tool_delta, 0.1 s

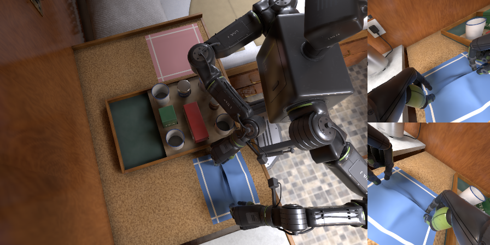R 146 955 158, 6 99 -15, -92 0 -38, 0, tips 16 41 122, 16 56 124, 7 45 63, -10 43 56, -22 42 51. L 190 937 5, -7 96 25, 96 0 27, 2, tips 15 -35 125, 16 -60 126, 7 -44 67, -10 -42 59, -22 -41 54. Base. Camera 969, 0 95 32, 100 0 0

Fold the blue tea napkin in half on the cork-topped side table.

R501498497501500499500t501511496i503485494m500500500r500500500l501500501 L518499490501505499529t500521500i499481499m500502505r500502506l501501502 B500500500
